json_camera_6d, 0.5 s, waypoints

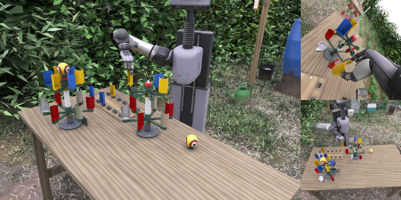R -108 -146 1308, -2 91 41, 37 39 -84, 24, tips 13 14 104, 13 63 105, 6 37 53, -8 35 48. Base. Camera 686, 2 -91 -41
{"arm": {"position": [-0.108, -0.146, 1.308], "rotation": [0.929, -0.134, 0.346, 0.370, 0.391, -0.843], "gripper": 0.024, "thumb": [0.013, 0.014, 0.104], "index": [0.013, 0.063, 0.105], "middle": [0.006, 0.037, 0.053], "ring": [-0.008, 0.035, 0.048]}, "base": [0.000, 0.000, 0.000]}

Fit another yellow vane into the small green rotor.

{"arm": {"position": [-0.034, -0.168, 1.228], "rotation": [0.975, -0.072, 0.208, 0.220, 0.404, -0.888], "gripper": 0.009, "thumb": [0.014, 0.028, 0.102], "index": [0.015, 0.048, 0.102], "middle": [0.006, 0.037, 0.053], "ring": [-0.008, 0.034, 0.048]}, "base": [0.000, 0.000, 0.000]}
